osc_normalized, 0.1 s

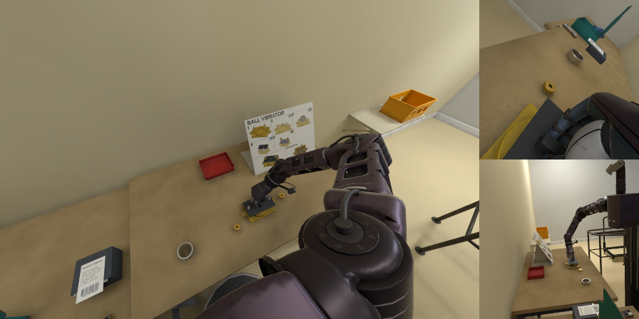R 335 -302 58, 0 0 -100, 15 99 0, 12, tips 13 27 105, 20 51 106, 5 52 106, -8 34 56, -17 33 50. Base. Head -34 49. Camera 115 -48 716, 55 -37 -75, -56 -83 0

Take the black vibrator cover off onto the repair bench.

[0.000, 0.000, 0.000, 0.000, 0.000, 0.000, 1.00, 0.000, 0.013, -0.005, 0.000, 0.000, 0.000, 0.000, 0.012, -0.005, 0.000, 0.000, 0.000, 0.000, 0.000, 0.000, 0.000, 0.000, 0.000, 0.000, 0.000]
